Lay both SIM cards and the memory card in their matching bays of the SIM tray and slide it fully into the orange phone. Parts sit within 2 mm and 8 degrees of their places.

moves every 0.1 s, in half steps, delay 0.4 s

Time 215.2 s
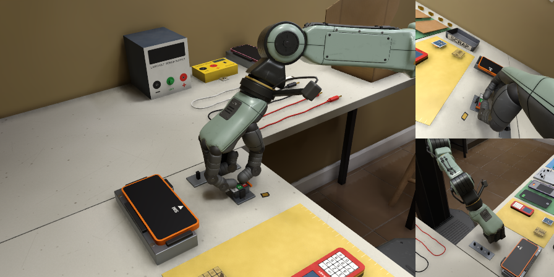C532 R504614387508599490409503458000t522544629i525566631m508552586r486549577e610558416

hold
hold
hold
R497492497500500506500
R493486492497500514500
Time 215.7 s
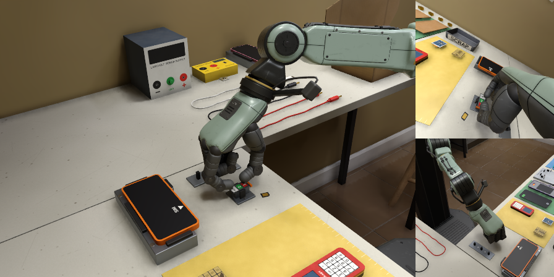C532 R504614387508599490409503458003t522540629i524572631m508552589r486549579e610558416

R490486489494502524500r500500501
R484488487495502532500
R484492485494502536500
R483494483492504537500
R484496485493502534500
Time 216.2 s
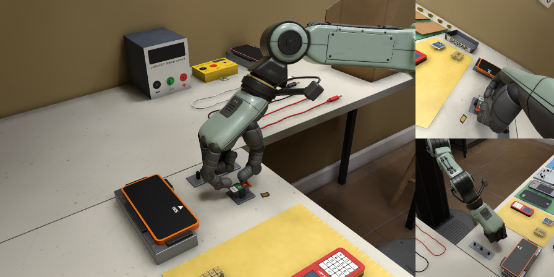C532 R503613387504599490409500458004t522540629i524572631m508553590r486549579e612559416

R484500487494502530500
R491508493496502518500
R497514499
R497510499
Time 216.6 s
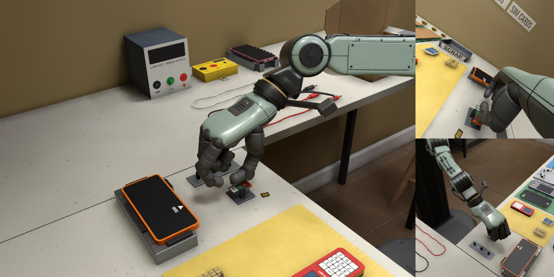C532 R498610383477596485412473461004t522540629i524572631m508553590r486549580e621561416

hold
R502502493
R504502492
R499502498
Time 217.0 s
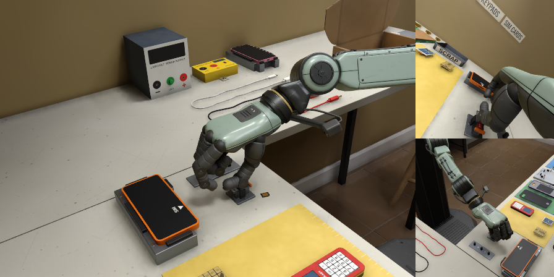C532 R495611381463592484417460462004t522540629i524572631m508553590r486549580e624561416

R495502504
R495502508
R495502508
R496502501
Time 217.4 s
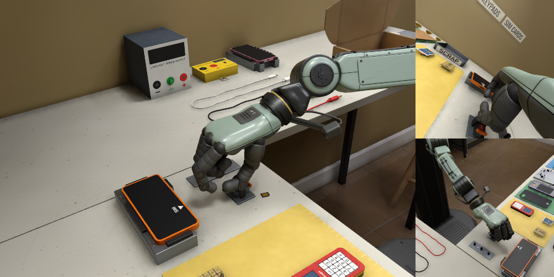C532 R495611380463592484417460462003t522540629i524572631m508553590r486549580e624561416

R502502493
R505502490
R504502492
R499502498
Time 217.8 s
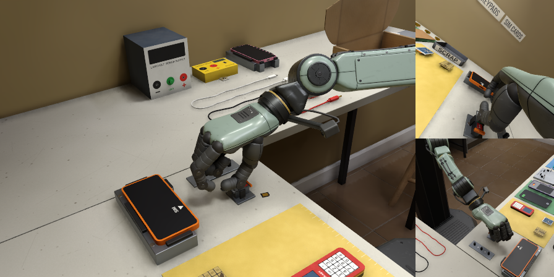C532 R494611382463592484417460462003t522540629i524572631m508553590r486549580e623561416

R497502503
R497498503
R498494501
R498494501
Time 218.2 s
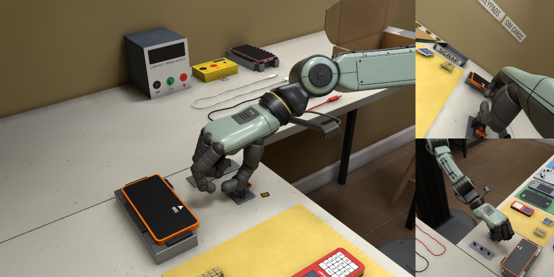C532 R494611380463592484417460462003t522540629i524572631m508553590r486549580e623561416

hold
hold
hold
R500494500498502501500
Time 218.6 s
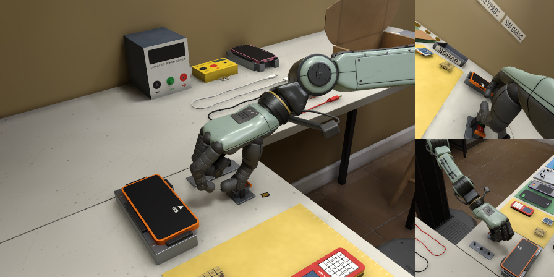C532 R494611381464592484417460462004t522540629i524572631m508553590r486549580e623561416

R502488499497506499500
R509492501499516496500
R513500501496524495500
R515502501495528493500
R513502501495530493500
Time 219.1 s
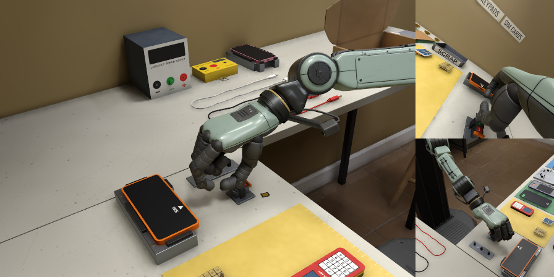C532 R494610381463591483416459463004t522540629i524572631m508553590r486549580e623561416

R514502503495530493500
R516502503495530491500
R516500503493532492500
R516502503493534492500
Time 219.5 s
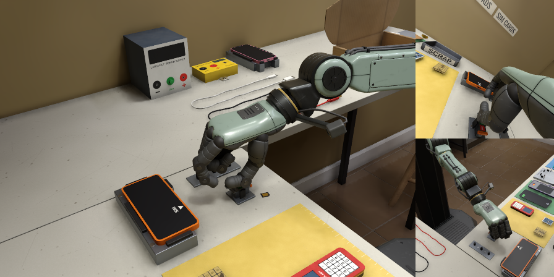C532 R496609381464592487410462478004t522540629i524572631m508553590r486549580e627562415

R516502503495534491500
R516500503495534493500
R514500503493534494500
R516502503493534492500
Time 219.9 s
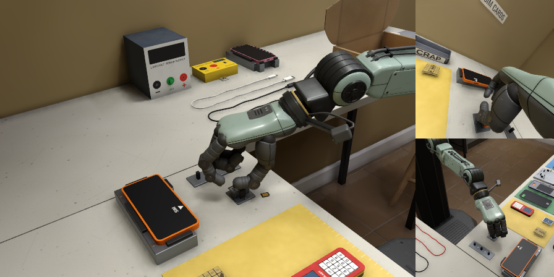C532 R500610382467594490406467502004t522540629i524572631m508553590r486549580e630562415

R517502505493534492500
R517502505493534494500
R516502503492532496500
R516504503492532496500
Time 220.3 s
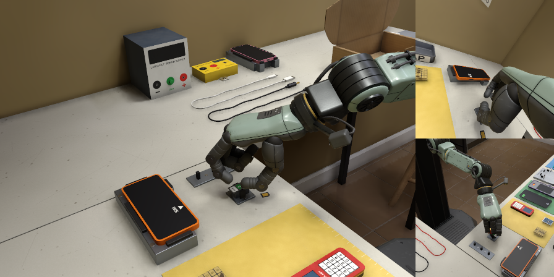C532 R504610383470595494408473528004t522540629i524572631m508553590r486549580e630562414

R517504505492534495500
R517502505490534497500
R516502503490532497500
R517502505490532497500
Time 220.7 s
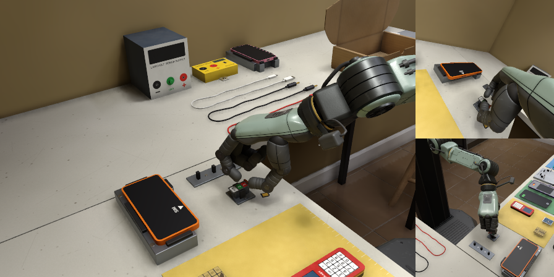C532 R507610384472596495418479552004t522540629i524572631m508553590r486549580e628562412

R517502505491534499500i500501499
R518504504491534499500
R516502503489532500500
R516502503489532500500
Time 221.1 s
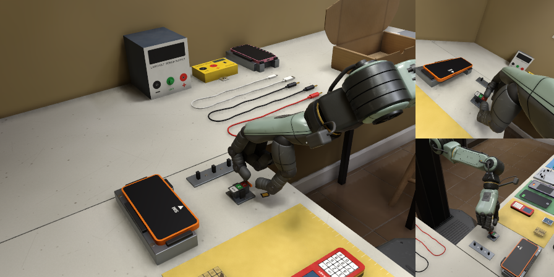C532 R511611385473596495434485573004t522540629i524572631m508553590r486549580e625561410

R518502504491534499500
R518502504491534499500
R514502503491530499500
R512502504491526499500
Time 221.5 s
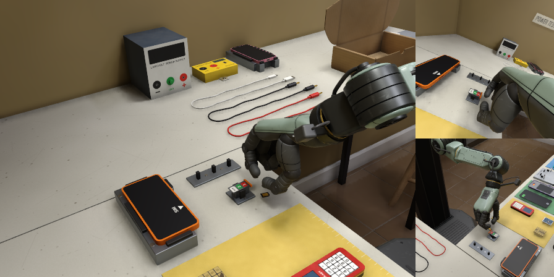C532 R515611386471596495455491589004t522540629i524573630m508553590r486549580e623561408

R510502503495518498500
R504500500497508499500
R500500500
hold
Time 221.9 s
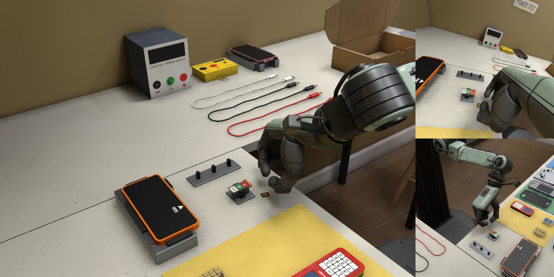C532 R519612386469595495478498598004t522540629i524573630m508553590r486549580e620560405

hold
hold
hold
hold
hold
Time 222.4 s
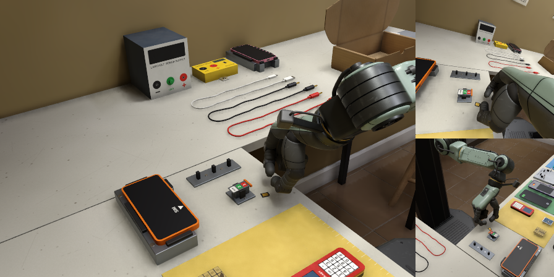C532 R520612387469595495487501599004t522540629i524573630m508553590r486549580e619560405

hold
R489506500
R480512499
R484520497
R495526498
R500522500
R500516500
R500514500
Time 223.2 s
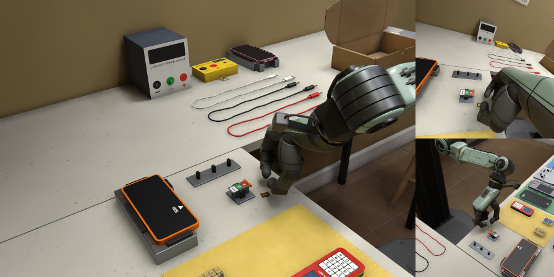C532 R518613387469595495487501599004t522540629i524573630m508553590r486549580e617559404

R500512500
hold
hold
Rt500501501i500499501
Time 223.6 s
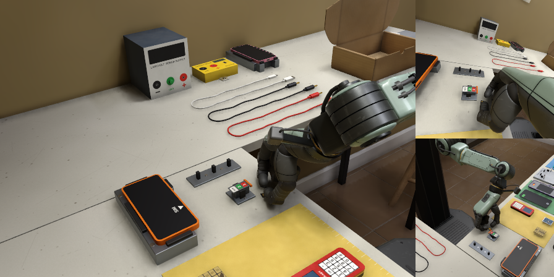C532 R517618386469595495487501599004t522540629i524573630m508553590r486549580e616559404

Rt500504501i501496501
Ri501495500
Rt500504500i501495500
Rt499503500i500495500
Rt500499499i500499499
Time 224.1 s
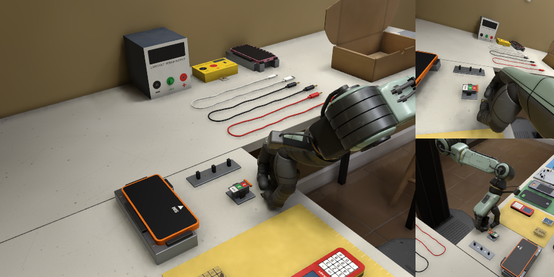C532 R517619386469595495487501599003t522541628i524573631m508553590r486549580e616559404

Rt500500499i500498498m500500497r500500497
Rm500499496r500500496
Rt500502499i500497499
Rt500502500m500500496r500500497
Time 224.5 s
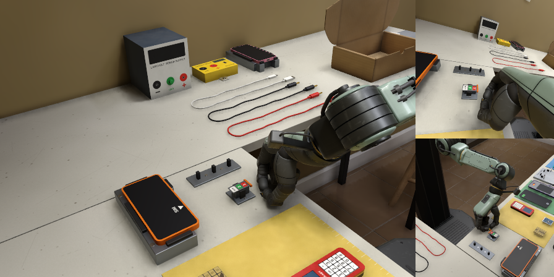C532 R517619386469595495487501599000t522544629i524569632m508553590r486549580e616559404

hold
hold
R500494500
R500484500t500501500i500498500
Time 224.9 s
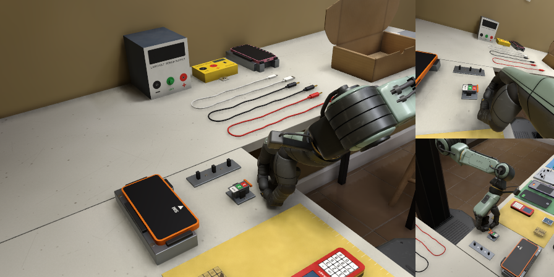C532 R517620386469595495487501599000t523543628i524568630m508552586r486549576e616559404

R500470500m500500501
R500462500502498499500r500500501
R496468506504488494500i500499499m500500502
R489480510509478488500
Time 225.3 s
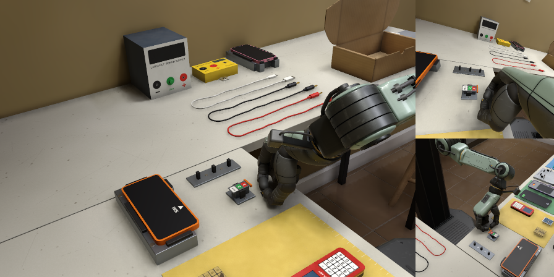C532 R517619386469595495487501599000t522543629i524568631m508553583r486549575e616559404

R486490514510472486500r500500501
R484496514510470486500
R486498514510470488500m499500501
R486498514512470487500
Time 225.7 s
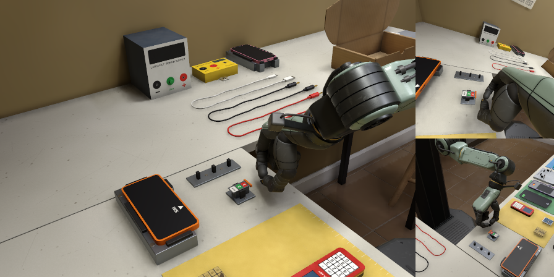C532 R517612387471596495483500598000t522543629i524568631m509553584r486549575e617559404

R487498516512470485500r500500501
R488498513510470486500
R486500514510470486500
R486500514512470485500
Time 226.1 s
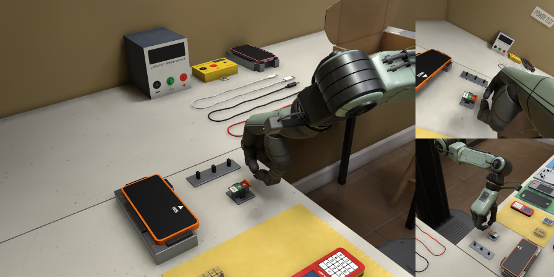C532 R514611391485599498458495591000t522543629i524568631m508553586r486549576e616559405

R488498513512470487500
R488500513510470488500
R488500513510470488500
R488500513513470489500
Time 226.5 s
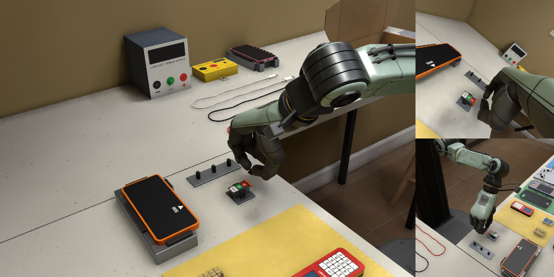C532 R511611394497600504438495578000t522543629i524568631m508553586r486549577e614559406

R488500513514470491500
R490500512514470493500
R490500512517470494500
R490500512517468494500
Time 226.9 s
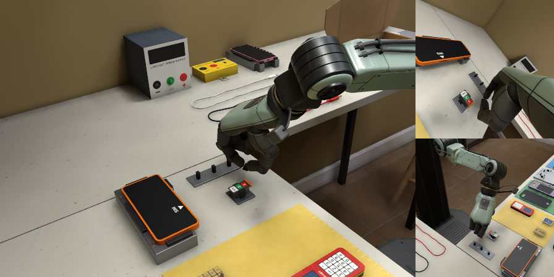C532 R509611397505599513421496561000t522543629i524568631m508553586r486549577e613558407

R490500512516468496500
R491500512516470498500
R491500512516470498500
R491500512517470500500
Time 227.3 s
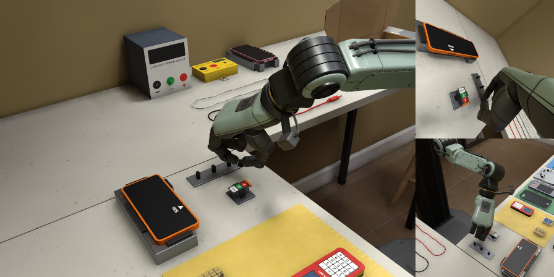C532 R506610401507596526408496540000t522543629i524568631m508553586r486549577e613558408

R491500512519470499500
R492502514519470499500
R492500514517470500500
R491500512517470500500
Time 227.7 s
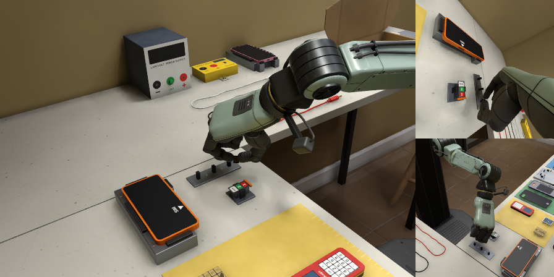C532 R504610404502592539401495516000t522543629i524568631m508553586r486549577e615559409

R491502512517470500500
R492502514517470500500
R492502514518470502500
R494504513518470502500
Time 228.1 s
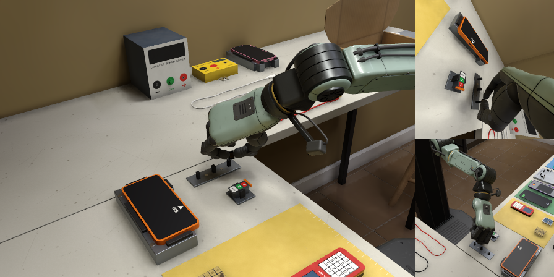C532 R502610407491585551400495492000t522543629i524568631m508553586r486549577e618560411

R497510510513476500500
R500512504508484499500
R503512497504492500500
R505508492
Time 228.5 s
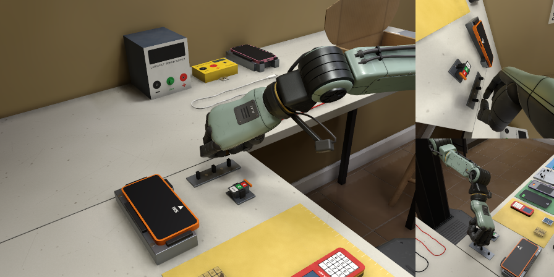C532 R499610411478578559405498468000t522543629i524568631m508553586r486549577e622561413

R507504489
R505500492
R502498495
R501500497
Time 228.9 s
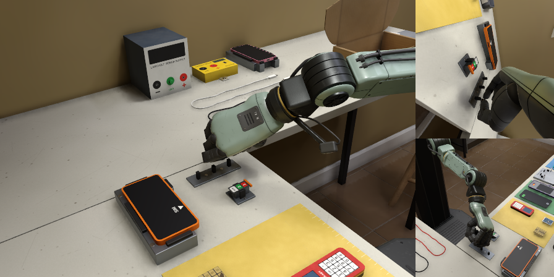C532 R499612411472574561409500459000t522543629i524568631m508553586r486549577e624561414

R500500500
hold
R501498502
R501490502
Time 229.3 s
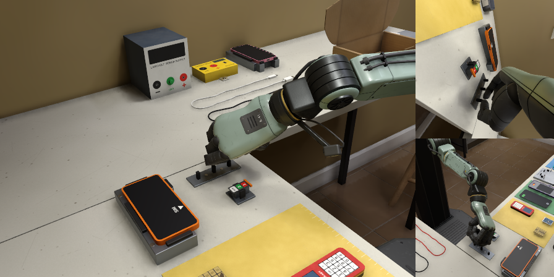C532 R500613409472574561409500459000t522543629i524568631m508553586r486549577e625561413

R501484502500496500500
R505488502503484503500
R512494504504472505500
R517498505505466507500
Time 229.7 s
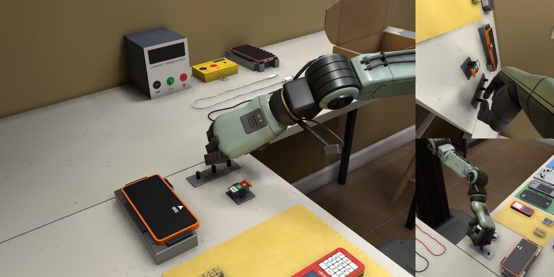C532 R500612410472574561409500459000t522543629i524568631m508553586r486549577e625561414

R517500505505464507500
R517502505505466507500
R512502504505470507500
R512502504504472505500
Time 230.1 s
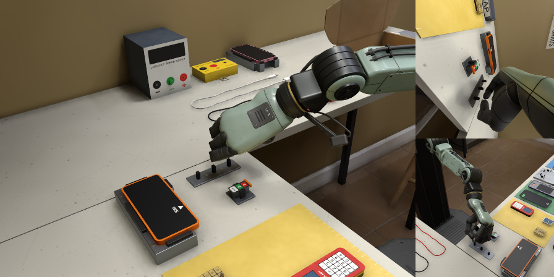C532 R501610410462572558416499445000t522543629i524568631m508553586r486549577e629562415

R512500504504472505500
R513502506504472505500
R511502507504472505500
R510500505504472505500
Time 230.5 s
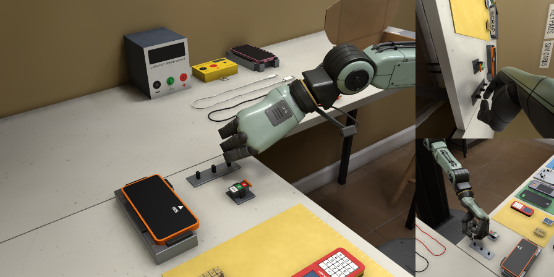C532 R504610410445568549432498426000t522543629i524568631m508553586r486549577e638563417

R512502504504472505500
R512502504504470505500
R512502504505468507500
R511504507505466507500
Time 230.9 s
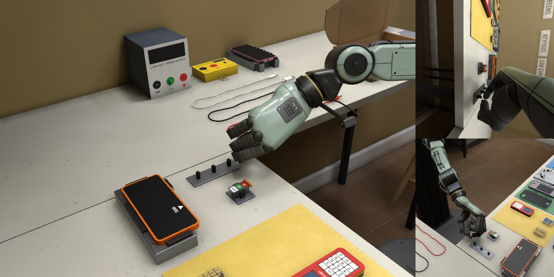C532 R506610411434565539447498415000t522543629i524568631m508553586r486549577e642562418

R511510507505468507500
R506522504503480503500
R503532501503490501500
R500528500
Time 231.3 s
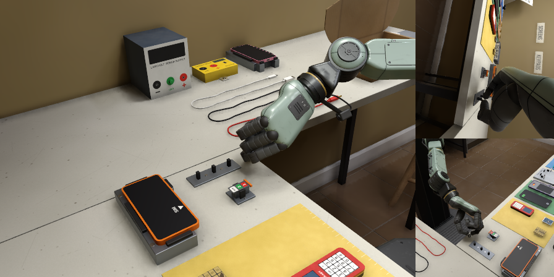C532 R509610411423560522471499404000t522543629i524568631m508553586r486549577e643562417

R500518500
hold
hold
hold
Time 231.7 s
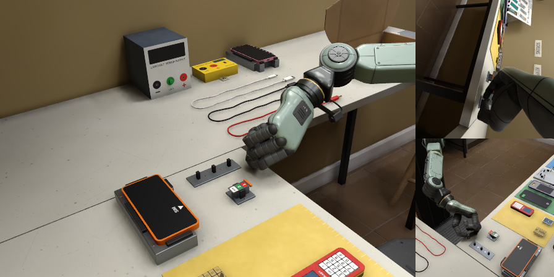C532 R510614412419557513485500401000t522543629i524568631m508553586r486549577e641563417

Rt500501500i500499500
Rt500499500i500501500
hold
hold
Rt500496500i499505500m500500502r500500501
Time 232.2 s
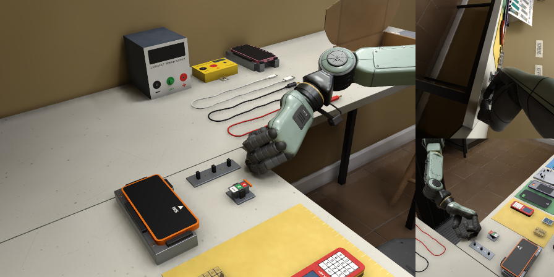C532 R510617412419557513485501401000t522543629i524568631m508553586r486549577e640563417

Rt500495500i499506500r500500502
Rt500497500m500500502
Rm500500502r500500502
hold
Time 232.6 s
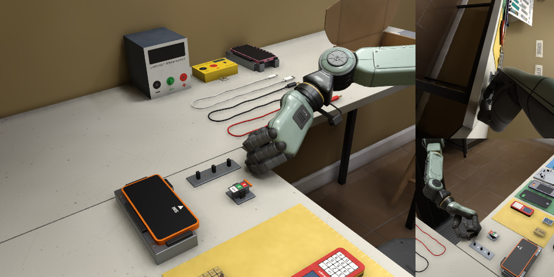C532 R510617412419557513485501401000t522542629i525569631m508553586r486549577e640563417

hold
hold
R500492500
R500480500
R502470499497502499500
